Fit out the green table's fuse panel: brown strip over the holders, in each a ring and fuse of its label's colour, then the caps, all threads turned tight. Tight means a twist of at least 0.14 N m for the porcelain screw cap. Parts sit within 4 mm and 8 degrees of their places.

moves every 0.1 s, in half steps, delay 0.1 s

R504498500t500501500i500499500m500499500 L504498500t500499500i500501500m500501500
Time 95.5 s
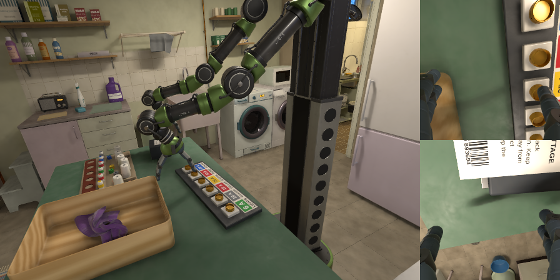C522 R428613560500600500404500472126t500425646i512574647m488574647e494529552 L458613440500600500596500528126t500575645i512426647m488426647e523528441

R497494501497496503500t500509500i500491500m500491500 L498494510497498503500t500491500i500509500m500509500
R485488505493492506500t500512500i500488500m500488500 L485486527492492505500t500488500i500512500m500512500
R469480514487484512500t500511500i500489500m500489500 L473474537488484510500t500489500i500511500m500511500
R453472521481476516500t500510499i500490499m500490499 L460462538482472512500t500489500i500511500m500511500
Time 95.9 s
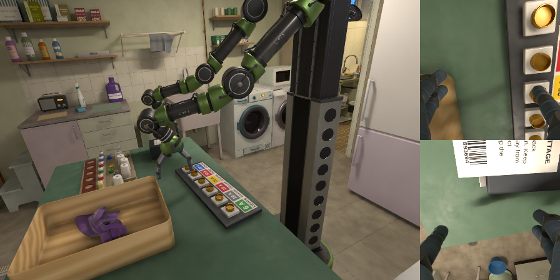C522 R427612560498600498405498470112t500435646i512564647m488564647e494529553 L457612443499600497595502530112t500566646i512436647m488436647e524528442

R446466529478468519500t500511500i500489500m500489500 L455456521482464514500t500489500i500511500m500511500
R443460532479464522500t500511500i500489500m500489500 L456452498483458515500t500489500i500511500m500511500
R445456537481462523500t500512500i500488500m500488500 L463452469489456513500t500489500i500511500m500511500
R449452538482462523500t500511500i500489500m500489500 L468452445491454512500t500489500i500511500m500511500
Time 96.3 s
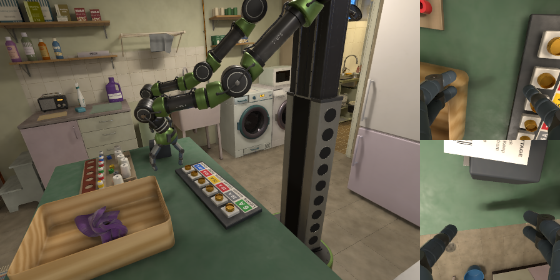C522 R417607565489598484413483454087t500447646i512551647m488551647e492527557 L449605446492599486587514548088t500553646i512448647m488448647e523527445

R452450541485460522500t500511500i500489500m500489500 L474456428494454510500t500489500i500511500m500511500
R455448545487460523500t500511500i500488500m500488500 L479456415495454509500t500489500i500511500m500511500
R457446550491458522500t500512500i500488500m500488500 L485458406495454509500t500489500i500512500m500512500
R462448554494458521500t500512500i500488500m500488500 L489458399495454507500t500488500i500512500m500512500
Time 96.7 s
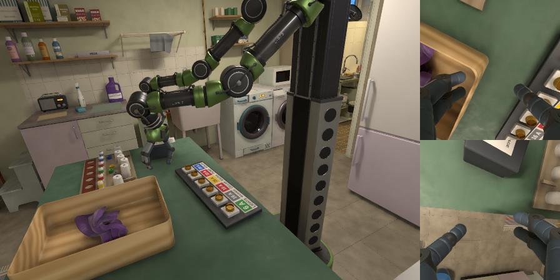C522 R408599572482594472429468438060t500460646i512538647m488538647e490524562 L444597433492598480570520569062t500540646i512461647m488461647e522527440

R466446560497458520500t500512500i500489500m500489500 L495460395497452507500t500488500i500512500m500512500
R470444561498456521500t500507498i500494499m500494499 L502460389498452506500t500496499i500503499m500503499
R475444565501456520500t500504500i500496500m500496500 L507460387498452506500t500488497i500510498m500510498
R479444567504456519500t500507499i500495499m500495499 L514460385498452506500t500497499i500502499m500502499
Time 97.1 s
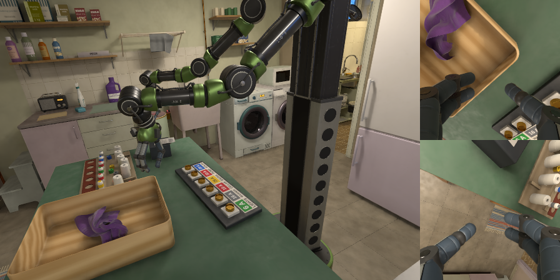C522 R401590582479591464451459423037t500473645i512527647m488527647e489522567 L443591416494597476547524585040t500529646i512472647m488472647e523526432

R480444574506456517500t500514496i500489497m500489497 L518462387500452506500t500488497i500509498m500509498
R483442577511456517500t500504499i500496499m500496499 L524462387500452506500t500500501i500501501m500501501
R488444581513456516500t500496501i500502501m500502501 L527462390500454506500t500495499i500505500m500505500
R492444583516458515500 L533462393500454506500t500488497i500510498m500510498
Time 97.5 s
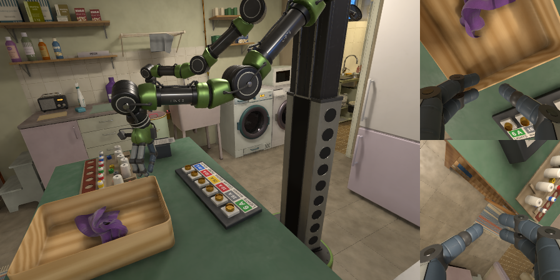C522 R398581594480590462477458412022t500481643i512520645m488520645e488519573 L445584397498597475520525595026t500521644i512478646m488478646e525526423

R495444586518458513500 L535462398500454506500t500503502i500499501m500499501
R500444590519460512500 L540462402500452504500t500506502
R501442592522460509500 L542462407502452505500
R504442596525460507500t500499500 L545464412502452505500
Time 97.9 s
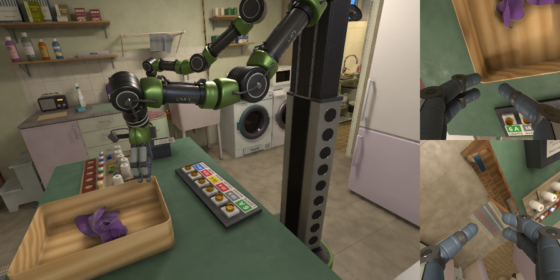C522 R396572609482593467503466406033t500475645i512524647m488524647e488516578 L451578379502597475493525597026t500522645i512479646m488479646e528526416

R505442598528460506500 L546464419503452508500
R508440602529462507500 L548462426504452506500
R510438602530464505500 L549462433504454506500
R514438604531464503500 L549460440504454506500
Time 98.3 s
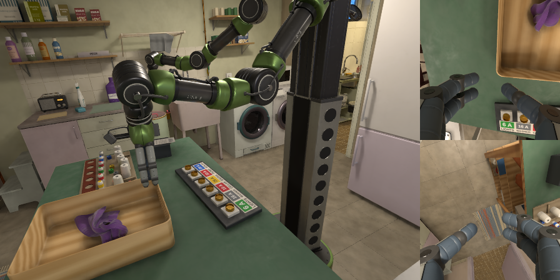C522 R397562627485596478526482405033t500474645i512525647m488525647e487513584 L458572366505598478465522591030t500524645i512477647m488477647e533527409

R515444596530468501500 L551462447506454507500
R515452579525476501500 L550460453507452509500
R511466554519484501500 L550460459507454509500
L548458465510454508500
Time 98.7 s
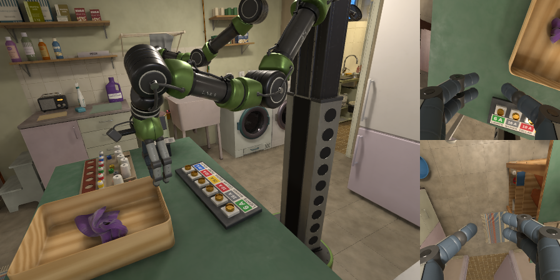C522 R398554643487599491542497409034t500474645i512525647m488525647e488510589 L466565357506598484441517579030t500524645i512477647m488477647e538529405

L548458469510454508500
L547458473512454509500
L546456475513454509500
L548454476513456509500
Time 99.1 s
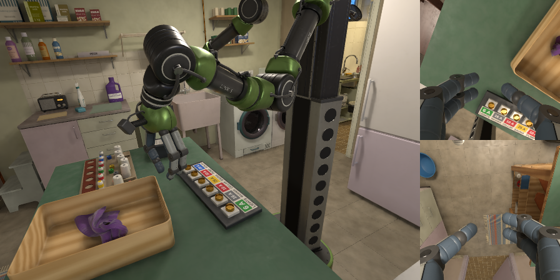C522 R399552645487599494544500410034t500474645i512525647m488525647e489510590 L474558352505599491421509561030t500524645i512477647m488477647e544531403

L543458478513460509500
L537464482510468508500
L524476488507478505500
L513486494
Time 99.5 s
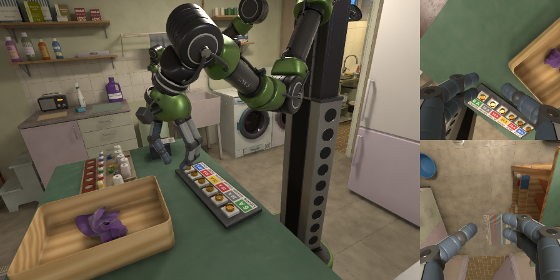C522 R399552645487599494544500410034t500474645i512525647m488525647e489510590 L480552349500600499409501542030t500524645i512477647m488477647e548533400

L506494496502496501500
hold
hold
hold
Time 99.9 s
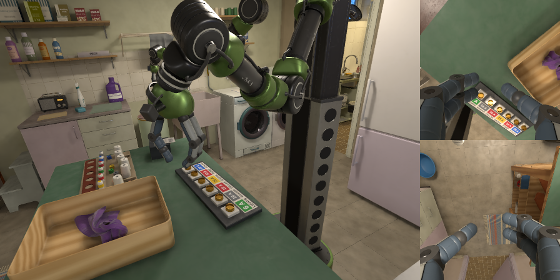C522 R399552645487599494544500410034t500474645i512525647m488525647e489510590 L481551349500600500408500539030t500524645i512477647m488477647e549533400

hold
hold
R505496498 L504498500
R507496498 L506498500
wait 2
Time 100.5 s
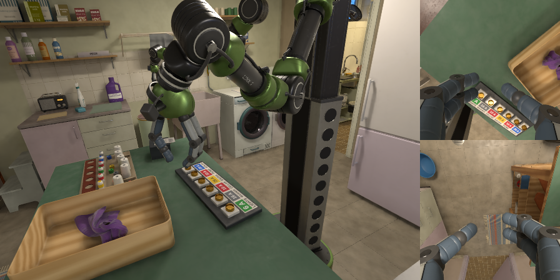C522 R399552645487599494544500410034t500474645i512525647m488525647e489510590 L481550349500600500408500539030t500524645i512477647m488477647e549533400

hold
L503500499
B499498502
B497494507
B494489512
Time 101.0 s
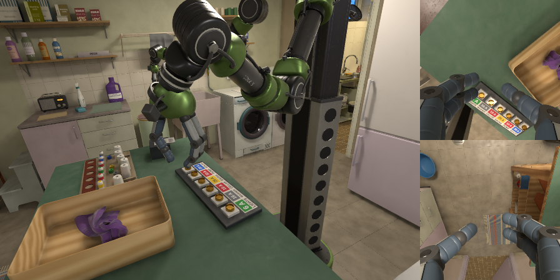C522 R399552644487599494545500411034t500474645i512525647m488525647e489510590 L482551349500600500408500539030t500524645i512477647m488477647e550533400

B492484517
B490479522
B487474528
B485470533
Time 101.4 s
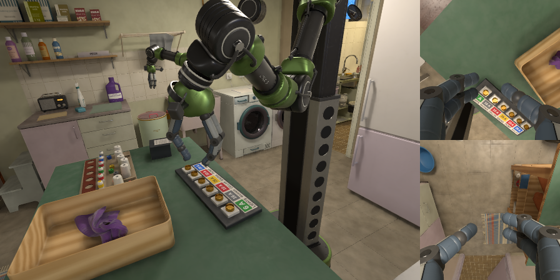C522 R393552641488599493550500413034t500474645i512525647m488525647e486511592 L492551350500600500406500534030t500524645i512477647m488477647e556533405

B483465538
B482461542
B480457546
B479454550
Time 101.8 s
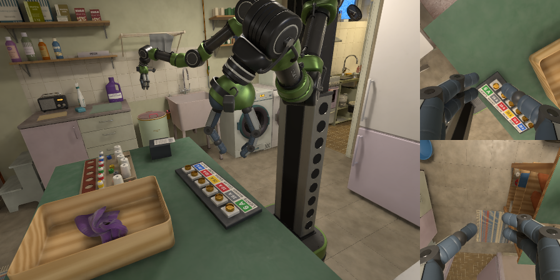C522 R381552634489599492559500419034t500474645i512525647m488525647e479510596 L513551357500600500403500523030t500524645i512477647m488477647e569533417

B477450555
B475446558
B474442561
B473440564
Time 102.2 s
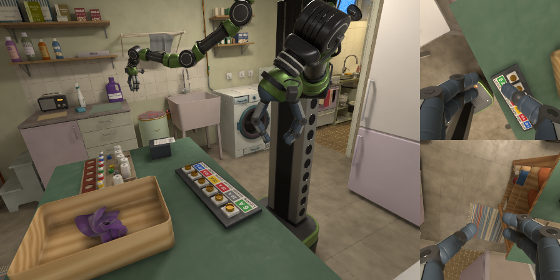C522 R365552621490599490571500430034t500474645i512525647m488525647e469510600 L541551369500600500400500507030t500524645i512477647m488477647e586533437

B472438567
B471435569
B471433572
B471432573
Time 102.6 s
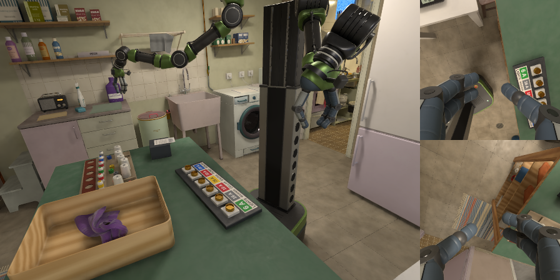C522 R349552604492599488584500446034t500474645i512525647m488525647e456510602 L571551391500600500401500487030t500524645i512477647m488477647e601533465

B470431574
B469430575
B469429576
B469429576
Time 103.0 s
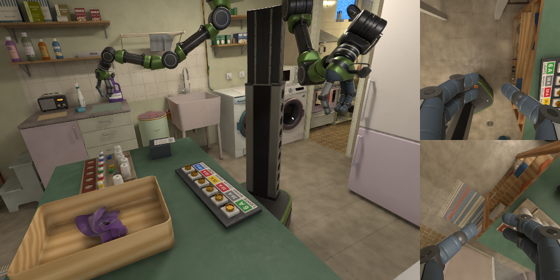C522 R336552580495599487594500465034t500474645i512525647m488525647e440510602 L599551421500600500406500466030t500524645i512477647m488477647e612533500

B469430575
B470431574
B470431573
B470432572
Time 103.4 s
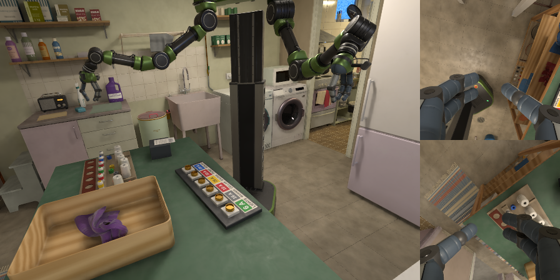C522 R328552554498599486599500486034t500474645i512525647m488525647e425510598 L619550456500600500416500446030t500524645i512477647m488477647e615533536

B471434571
B472437569
B473439566
B474442562
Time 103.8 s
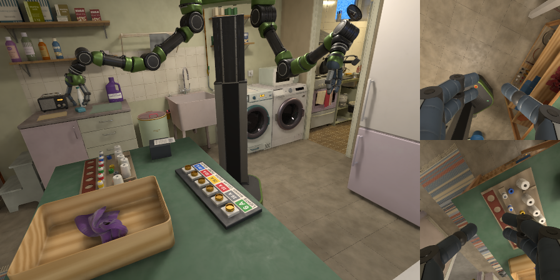C522 R326552529501599486600500507034t500474645i512525647m488525647e412510592 L631550493500600500429500430030t500524645i512477647m488477647e611533571

B475444559
B476448556
B477451553
B479455549
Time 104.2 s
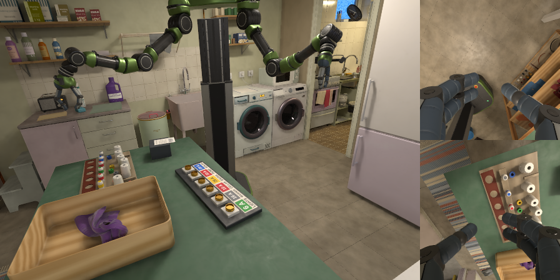C522 R328552508503599486597500524034t500474645i512525647m488525647e402510584 L635550524500600500442500419030t500524645i512477647m488477647e601533598

B481459544
B483464540
B485468535
B487472530
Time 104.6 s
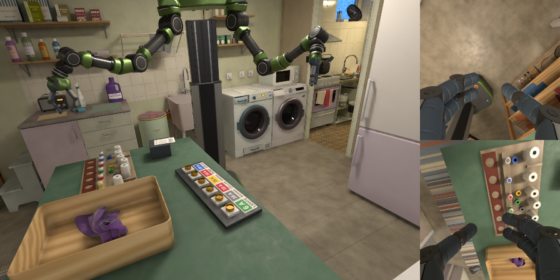C522 R332552492505599487593500536034t500474645i512525647m488525647e395510577 L634550548500600500453500412030t500524645i512477647m488477647e591533618

B489477525
B491482520
B493487515
B495492509
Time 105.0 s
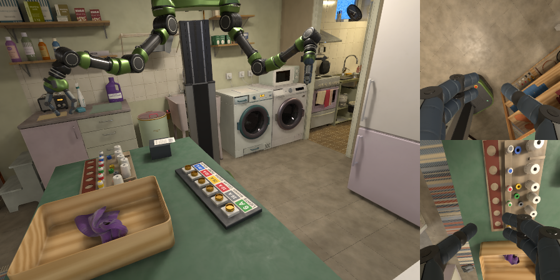C522 R335552484506599487591500542034t500474645i512525647m488525647e392510573 L633550560500600500459500409030t500524645i512477647m488477647e584533629

B498496504
hold
hold
hold
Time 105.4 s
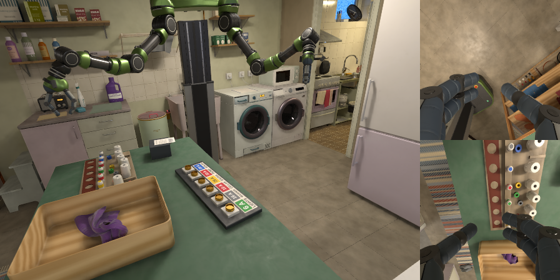C522 R336552483506599487590500544034t500474645i512525647m488525647e391510572 L633551563500600500460500408030t500524645i512477647m488477647e582533631

hold
hold
hold
R501502503 L501504503
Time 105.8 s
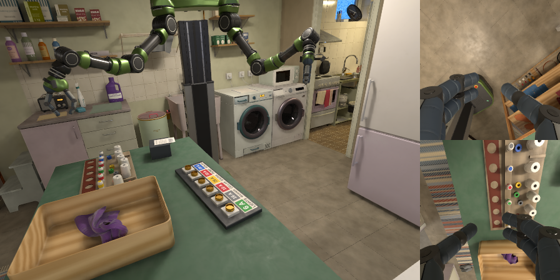C522 R336552483506599487590500544034t500474645i512525647m488525647e391510572 L633551563500600500460500408030t500524645i512477647m488477647e582533631

R501510503e501508496 L501514503e501512496
R502524501e501522496 L501526503e501524496
R501536503e501538496 L501538503e501540496
R501548503e501546498 L499548502e501548496
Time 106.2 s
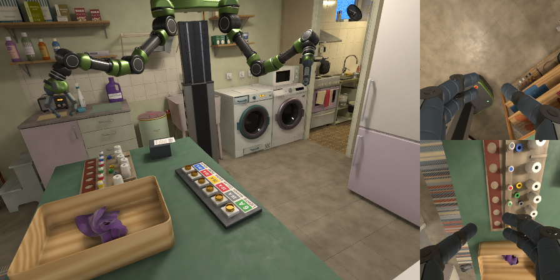C522 R336555483506599487590500544034t500474645i512525647m488525647e391512572 L633553563500600500460500408030t500524645i512477647m488477647e582535631

R500558504e501552498 L499558502e498554499
R500562504e501554498 L499564502e498554499
R500562504e501552498 L501562503e498554499
R501554503e501550498 L501554503e501552498
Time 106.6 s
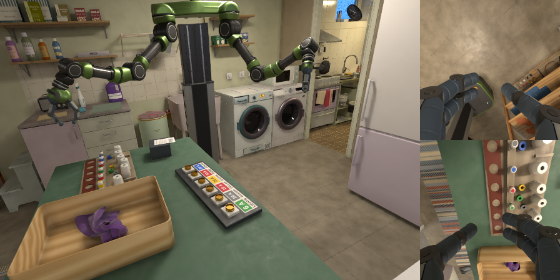C522 R336565483506599487590500544034t500474645i512525647m488525647e391521572 L633563562500600500460500408030t500524645i512477647m488477647e582544631

R501550503e501550496 L500552504e501552498
R501548503e501550496 L500552504e501552498
R501550503e501550498 L501554503e501552498
R501550503e501550498 L501552503e501550496
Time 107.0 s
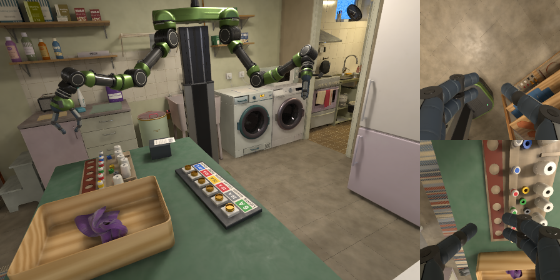C522 R336574483506599487590500544034t500474645i512525647m488525647e391530572 L633573563500600500460500408030t500524645i512477647m488477647e582553631

R501552503e501550498 L501552503e501550496
R501552503e501550498 L501552503e501552498
R501550503e501550498 L501550503e501552498
R501548503e501550498 L501552503e501552498
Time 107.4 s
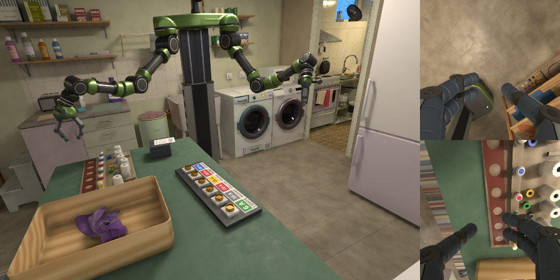C522 R336584483506599487590500544034t500474645i512525647m488525647e391539572 L633582563500600500460500408030t500524645i512477647m488477647e582562631

R501548503e501550498 L499550502e501552498
R501552503e501550498 L499554502e501552498
R500550504e501550498 L499552502e501552498
R500550504e501550498 L501552503e501552498
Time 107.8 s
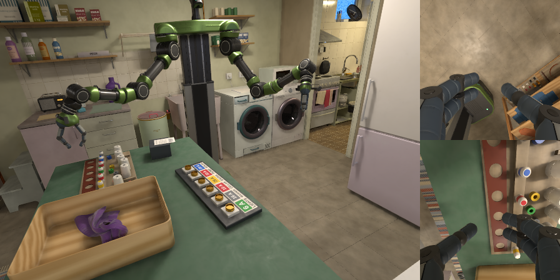C522 R336592483506599487590500544034t500474645i512525647m488525647e391548572 L633591563500600500460500408030t500524645i512477647m488477647e582571631

R500548504e501550498 L501550503e501552498
R501552503e501550498 L501552503e501552498
R501550503e501550496 L501550503e501552498
R501542503e500548496 L501544503e503550497
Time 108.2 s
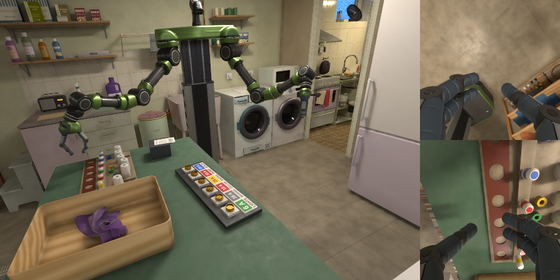C522 R336601483506599487590500544034t500474645i512525647m488525647e391557572 L633600563500600500460500408030t500524645i512477647m488477647e582580631

R501530503e500540496 L501532503e504540495
R501516503e500524496 L501518503e504526495
hold
hold
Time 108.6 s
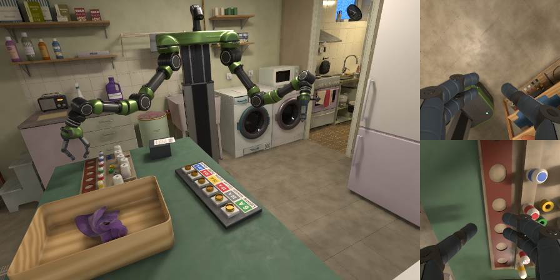C522 R336607483506599487590500544034t500474645i512525647m488525647e391565572 L633605563500600500460500408030t500524645i512477647m488477647e582587631

hold
R503514499
R503530493
R506552485
R507564481500498500500 L499500502
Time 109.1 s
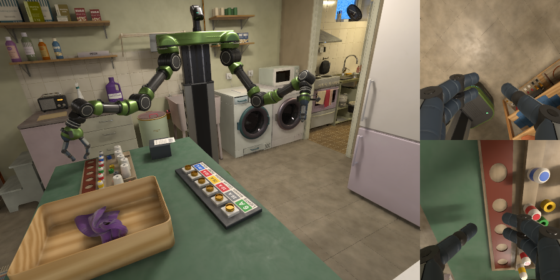C522 R336609483506599487590500544034t500474645i512525647m488525647e391565572 L633605563500600500460500408030t500524645i512477647m488477647e582588631

R508562484
R506550489
R504528495
R502514501
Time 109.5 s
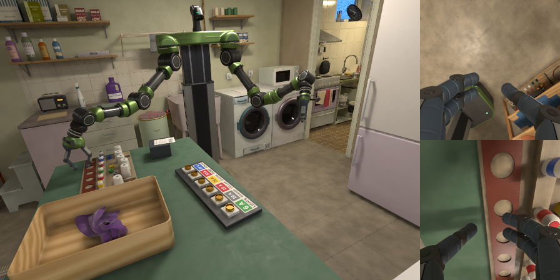C522 R337619479506599488590500544034t500474645i512525647m488525647e391562570 L633605563500600500460500408030t500524645i512477647m488477647e582588631

hold
hold
hold
R501506503
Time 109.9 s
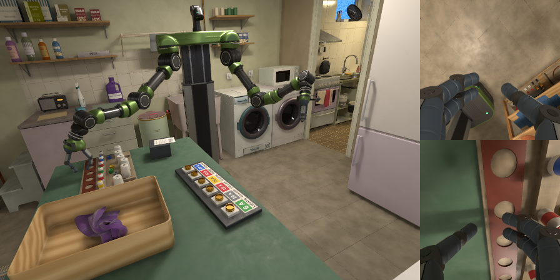C522 R337621479506599488590500544034t500474645i512525647m488525647e391562570 L633605563500600500460500408030t500524645i512477647m488477647e582588631

R501516503500502500500
R501524503
R500526504
R501522503
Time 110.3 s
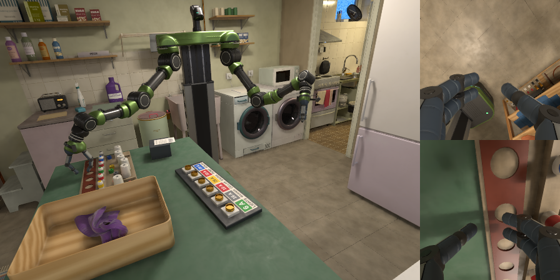C522 R337624479506599488590500544034t500474645i512525647m488525647e391561569 L633605563500600500460500408030t500524645i512477647m488477647e582588631

R500516504
R500508506
R498502510
R493498519
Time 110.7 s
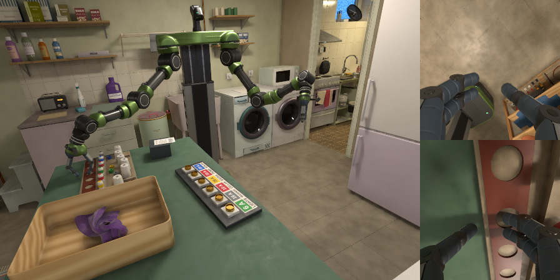C522 R337627479506599488590500544034t500474645i512525647m488525647e391561569 L633605563500600500460500408030t500524645i512477647m488477647e582588631

R489498530
R481498546
R474498563
R467498577
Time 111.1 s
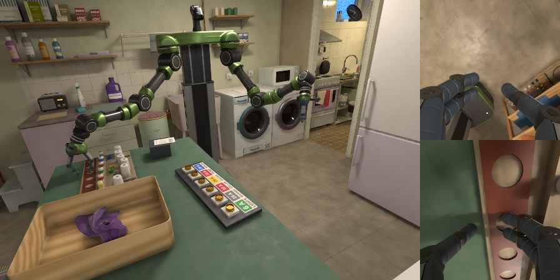C522 R335627484506599487590500544034t500474645i512525647m488525647e391566572 L633605563500600500460500408030t500524645i512477647m488477647e582588631

R463500587
R461500592
R460500594i500501500
R459498593
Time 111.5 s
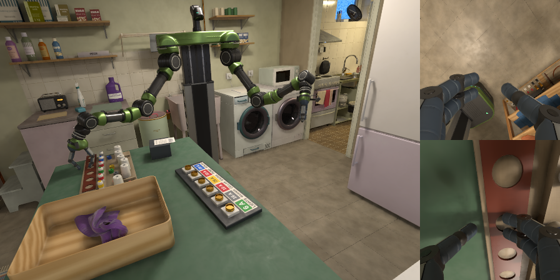C522 R328627498506599487590500543034t500474645i512524647m488525647e391576582 L633605563500600500460500408030t500524645i512477647m488477647e582588631

R459498593
R459498592
R459500592
R461500586
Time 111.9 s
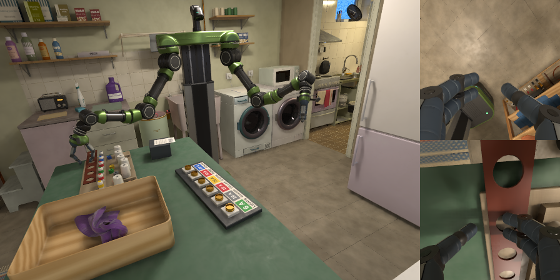C522 R321627514506599487590500543034t500474645i512525647m488525647e390584592 L633605563500600500460500408030t500524645i512477647m488477647e582588631

R467500577
R474498559
R482498542
R492486522
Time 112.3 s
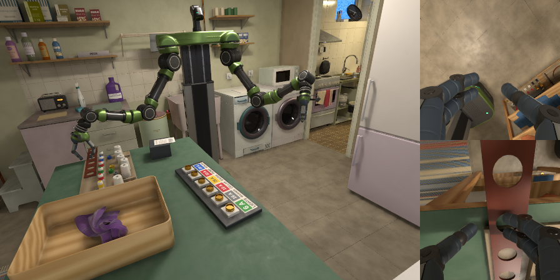C522 R316627526506599487590500543034t500474645i512525647m488525647e389588599 L633605563500600500460500408030t500524645i512477647m488477647e582588631

R501474509502500501500t500496500i500505500m500505500
R513470505507500505500t500487500i500513500m500513500
R524474509514500507500t500486500i500514500m500514500
R532488516520500510500
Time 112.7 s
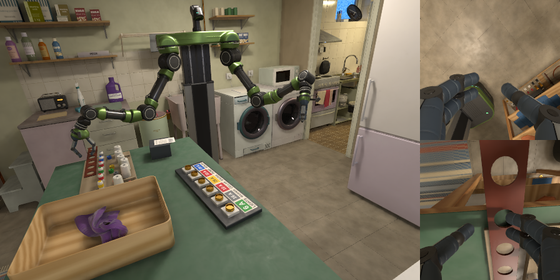C522 R316623528505599490590500544048t500467645i512532647m488531647e389588600 L633605563500600500460500408030t500524645i512477647m488477647e582588631

R532498516520500510500i500505500
R522502515
hold
R502498505502500501500
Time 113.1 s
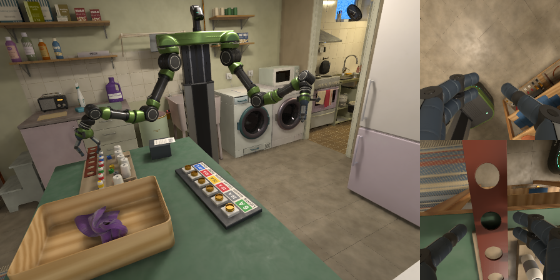C522 R321623530500600499590500544062t500460645i512539647m488539647e393590599 L633605563500600500460500408030t500524645i512477647m488477647e582588631

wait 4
R500498500
hold
R500500500
hold
hold
hold
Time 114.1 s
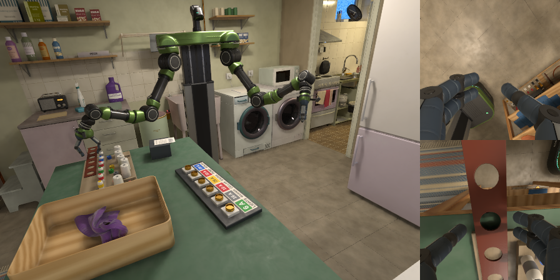C522 R321623530500600500590500544062t500459645i512539647m488539647e393590599 L633605563500600500460500408030t500524645i512477647m488477647e582588631

R502506501500502500500
R502516501
R503524503
R501526503500502500500
R501522503
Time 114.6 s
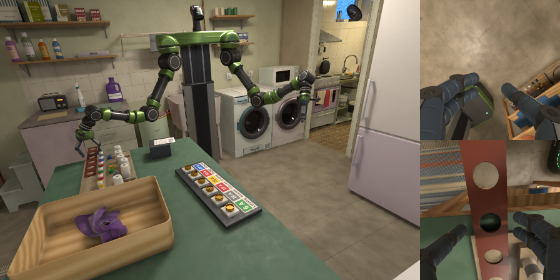C522 R321625530500600500590500543062t500459645i512539647m488539647e393590599 L633605563500600500460500408030t500524645i512477647m488477647e582588631

R501518503
hold
hold
hold
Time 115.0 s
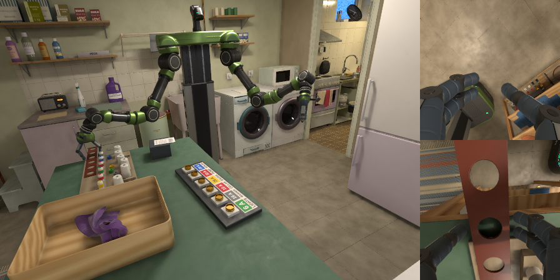C522 R321629530500600500591500542062t500459645i512539647m488539647e394591600 L633605563500600500460500408030t500524645i512477647m488477647e582588631

Rt500504500i500496500m500496500
Rt500512500i500488500m500488500
Rt500512500
Rt500504500i500497500m500497500
Rt500506499i500496499m500496499
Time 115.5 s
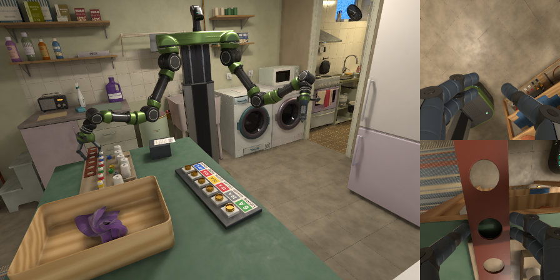C522 R321629530500600500591500542050t500466646i512533647m488533647e394591600 L633605563500600500460500408030t500524645i512477647m488477647e582588631

Rt500512497i500492498m500492498
hold
R499496502498500499500t500514497i500489498m500489498
R499490502494500498500m500488498
R499480502493500497500i500488498
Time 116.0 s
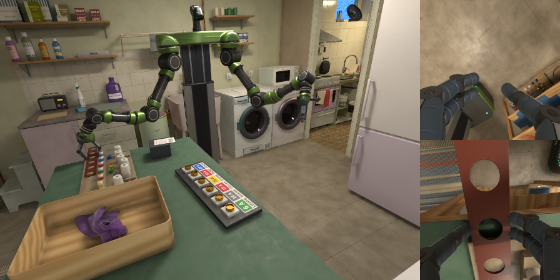C522 R321629530500600500591500542049t500467645i512533647m488533647e394591600 L633605563500600500460500408030t500524645i512477647m488477647e582588631

R501472503491500496500
R500468504493500497500
R500470504494500498500
R499478502
